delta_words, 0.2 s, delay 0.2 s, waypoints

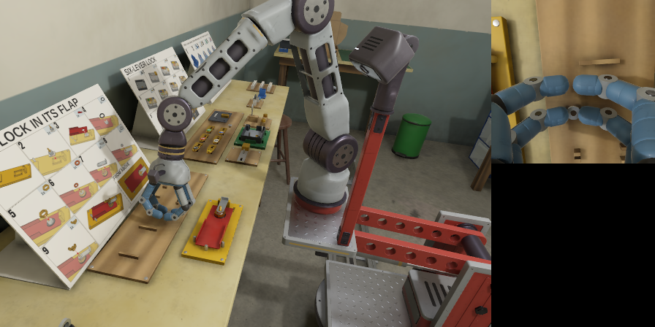R -152 514 619, -6 96 -28, -98 0 22, 3, tips 18 -11 129, 18 8 128, -18 13 130, -18 -13 130. Base. Camera 539, 4 49 87, 100 -8 0

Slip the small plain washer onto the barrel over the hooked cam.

R right 88 up 26 away 11 tipaway 1 open 1t500500500i500500500m500495498r500505498 B500499500
